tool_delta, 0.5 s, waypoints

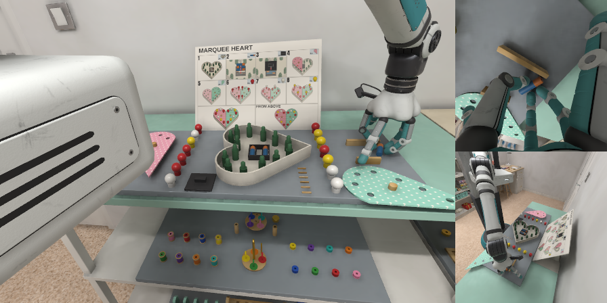R 374 342 539, 0 100 0, 86 0 -51, 20, tips 0 -18 147, 113 -37 129, 11 14 146, -11 15 147, -113 -37 129. Base. Camera 1179, -4 52 85, 100 8 0

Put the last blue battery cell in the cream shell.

R501500505500500500481t500505500i500500500m497497500r503496500l500500500
